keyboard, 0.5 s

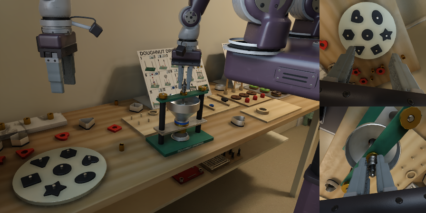R 95 255 818, 0 100 0, -99 0 14, 17. L -233 190 587, 0 100 0, -6 0 -100, 60. Base. Camera 480, 1 38 92, 100 -3 0

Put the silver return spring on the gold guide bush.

R> q1 z13
